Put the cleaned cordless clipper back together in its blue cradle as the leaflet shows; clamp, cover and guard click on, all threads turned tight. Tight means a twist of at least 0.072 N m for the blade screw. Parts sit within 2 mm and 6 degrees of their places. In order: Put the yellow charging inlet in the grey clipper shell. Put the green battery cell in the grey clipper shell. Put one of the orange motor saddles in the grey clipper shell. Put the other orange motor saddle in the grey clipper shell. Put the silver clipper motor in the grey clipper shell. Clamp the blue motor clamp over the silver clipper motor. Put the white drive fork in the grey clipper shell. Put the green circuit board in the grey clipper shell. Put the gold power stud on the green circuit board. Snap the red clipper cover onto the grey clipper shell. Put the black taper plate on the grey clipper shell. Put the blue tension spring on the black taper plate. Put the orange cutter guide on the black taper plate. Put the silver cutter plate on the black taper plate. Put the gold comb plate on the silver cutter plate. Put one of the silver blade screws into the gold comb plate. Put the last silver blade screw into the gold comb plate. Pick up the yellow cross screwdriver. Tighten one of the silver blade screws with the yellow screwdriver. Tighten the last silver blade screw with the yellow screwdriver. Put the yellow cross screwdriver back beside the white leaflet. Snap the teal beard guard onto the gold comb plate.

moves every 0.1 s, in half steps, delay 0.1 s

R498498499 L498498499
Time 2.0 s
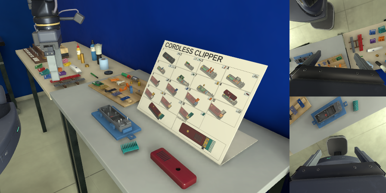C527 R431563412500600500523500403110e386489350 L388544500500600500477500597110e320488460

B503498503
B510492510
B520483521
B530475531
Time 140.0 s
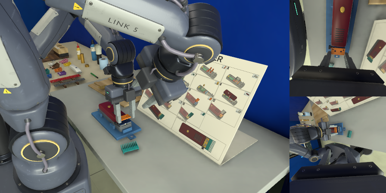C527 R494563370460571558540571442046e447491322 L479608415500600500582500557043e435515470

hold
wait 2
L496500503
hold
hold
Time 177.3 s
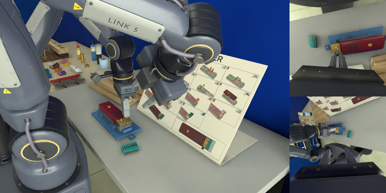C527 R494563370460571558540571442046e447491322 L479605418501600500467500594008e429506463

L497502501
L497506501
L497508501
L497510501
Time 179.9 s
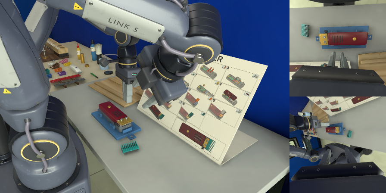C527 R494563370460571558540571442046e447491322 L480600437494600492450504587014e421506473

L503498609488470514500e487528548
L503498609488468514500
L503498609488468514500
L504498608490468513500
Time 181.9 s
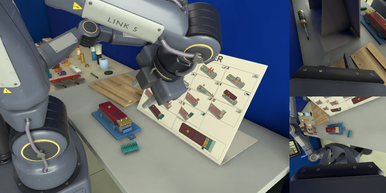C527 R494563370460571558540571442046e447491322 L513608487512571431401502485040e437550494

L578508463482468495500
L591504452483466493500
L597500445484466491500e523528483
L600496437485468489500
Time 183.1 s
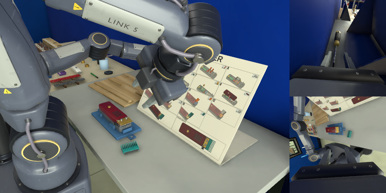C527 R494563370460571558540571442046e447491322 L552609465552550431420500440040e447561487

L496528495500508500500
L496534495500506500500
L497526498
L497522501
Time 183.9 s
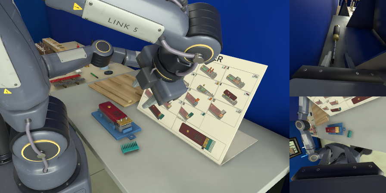C527 R494563370460571558540571442046e447491322 L551618465549550429418500443040e450568484

L497498498500500500460
hold
L497498501
hold
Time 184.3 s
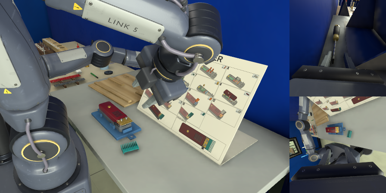C527 R494563370460571558540571442046e447491322 L551618465549550429418500443040e450568484

hold
hold
hold
hold
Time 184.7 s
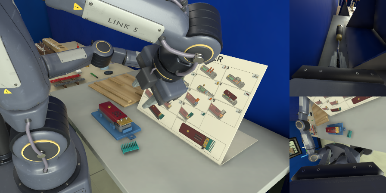C527 R494563370460571558540571442046e447491322 L551619465549550429418500443005e450568484

hold
hold
L488498514
L478498527
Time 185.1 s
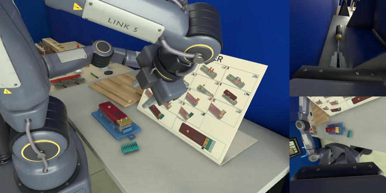C527 R494563370460571558540571442046e447491322 L551619465549550429418500443005e450568484

L471498536
L470498534
L473498533
L473498531
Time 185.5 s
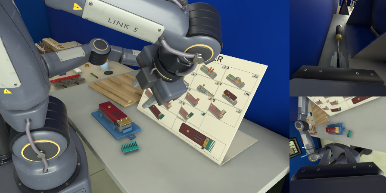C527 R494563370460571558540571442046e447491322 L546619472549550429418500443005e446567489

L473498533
L473498533
L473498533
L473498533
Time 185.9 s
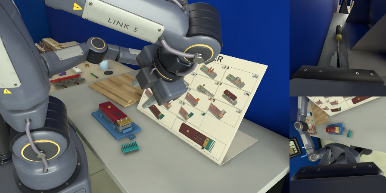C527 R494563370460571558540571442046e447491322 L541618479549550429418500443005e443566492

L473498533
L473498533
L476498530
L478498527
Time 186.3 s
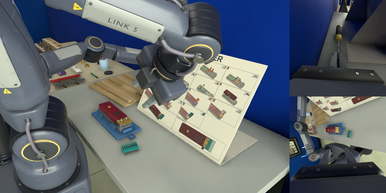C527 R494563370460571558540571442046e447491322 L536619486549550429418500443005e439566496

L484498516
hold
L498498499
hold
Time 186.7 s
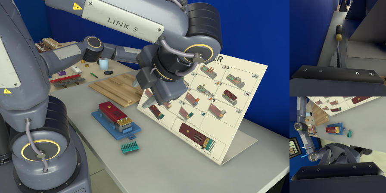C527 R494563370460571558540571442046e447491322 L533618489549550429418500443005e437566497

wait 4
L497498496
hold
hold
hold
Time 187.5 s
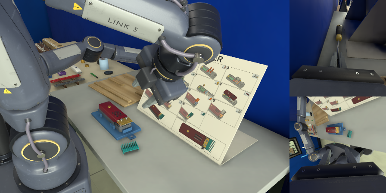C527 R494563370460571558540571442046e447491322 L534618489549550429418500443005e437566497

L498498499500500500533
hold
hold
hold
hold
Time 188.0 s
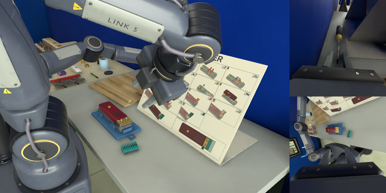C527 R494563370460571558540571442046e447491322 L534618489549550429418500443036e437566497

hold
L503496490
L514492476
L523492463
L528494458
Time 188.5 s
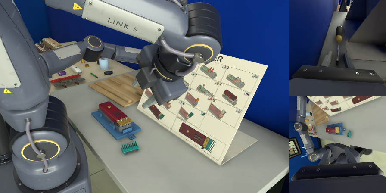C527 R494563370460571558540571442046e447491322 L535618487549550429418500443038e438566496

L529496457
L528498458
L525500459
L525500459
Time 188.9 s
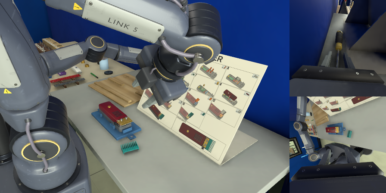C527 R494563370460571558540571442046e447491322 L541617478549550429418500443038e442565492

L524500461
L522500464
L516500475
L507498488
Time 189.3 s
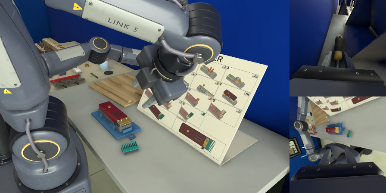C527 R494563370460571558540571442046e447491322 L547618470549550429418500443038e446566488

hold
hold
L497498501501500498481
hold
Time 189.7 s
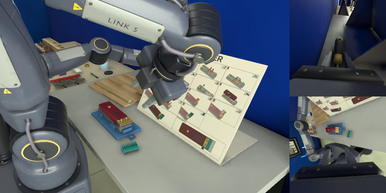C527 R494563370460571558540571442046e447491322 L548618468549550429418500443038e447566487

hold
hold
hold
hold
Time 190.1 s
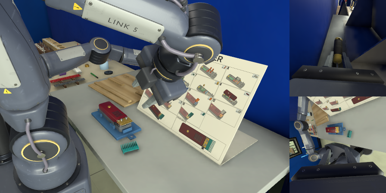C527 R494563370460571558540571442046e447491322 L548618468549550429418500443027e447566488

hold
L498498499500500500490
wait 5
L498464499
L494432503
L475420516e468448524
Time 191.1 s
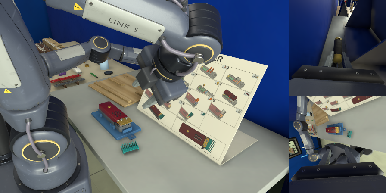C527 R494563370460571558540571442046e447491322 L548613468550550429418500443027e447565488

L450432532
L429454550498500499500
L415470558
L407470560497500498500
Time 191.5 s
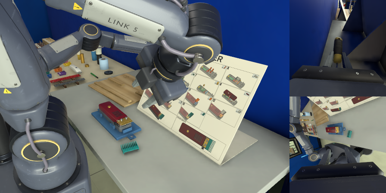C527 R494563370460571558540571442046e447491322 L537602476550550429418501443027e437553495

L407458556495500497500
L411452553493502496500
L411450553493502496500
L411452553493502496500
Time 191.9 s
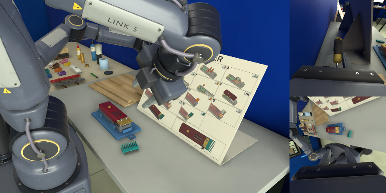C527 R494563370460571558540571442046e447491322 L519593488551546427418500443027e420545504

L410450550493500496500
L409450541493500496500
L407450523494502494500e420472508
L412454485492502493500
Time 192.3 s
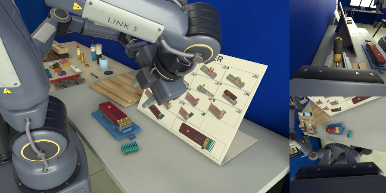C527 R494563370460571558540571442046e447491322 L500583498553541426418500442027e404538507

L419460448491502495500
L443474413493502496500
R498500503502500501500 L466488396493500496500
R495504529509500505500 L478496387495500497500
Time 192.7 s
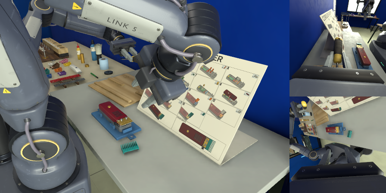C527 R494563370460571558540571442046e447491322 L485577486554535423418500443027e387528505

R489510560516500512500 L482496389495500497500
R486512579522500514500 L482496385e478480486
R485512583523500515500 L483498387497500496500e483486490
R485512583525500516500 L482498389496502495500
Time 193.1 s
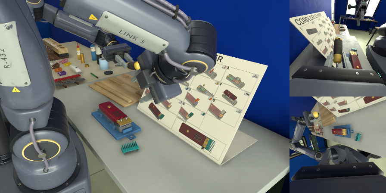C527 R492565383454560566534580451046e453491324 L482576462554532422418500443027e381522501

R484512585525500516500 L483498387495500497500
R485512583525500516500 L484498390495500497500
R486512582523500515500 L483496392
R490508568520502513500 L485496412497500498500
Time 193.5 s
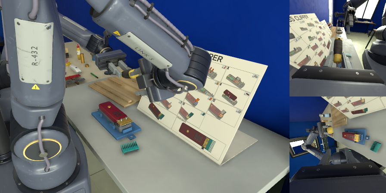C527 R489568401448541575524591466046e466492329 L478576439555528421418500443027e380520500

R491506552515502511500 L489498430497500498500
R493502528509500505500 L493498459
hold
hold
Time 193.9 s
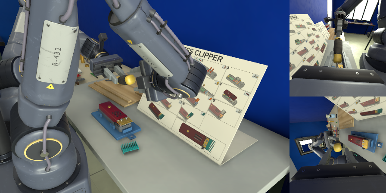C527 R488569411446531578518595475046e475494334 L476576427555526421418500443027e382522501

R498500499
R498500499
hold
hold
R497500496
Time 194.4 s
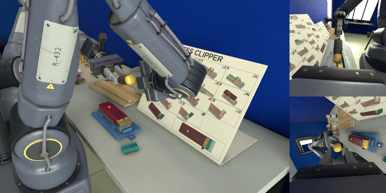C527 R488569411446531578518595475046e475494334 L476576427555526421418500443027e382522501

L500500500
hold
hold
hold
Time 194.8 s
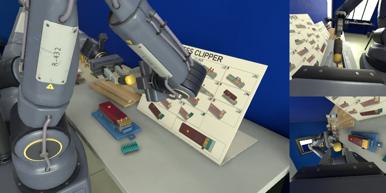C527 R488569410446531578518595475046e475494334 L477576427555526421418500443027e382522501

R488504518
R477512537499498502500
R470516545
R467518546 L498498499
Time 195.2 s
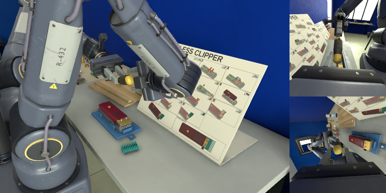C527 R485571415445531577517595474046e476495336 L477576427555526421418500443027e382522501

R464516544
R465516542
R471514536
R476512530
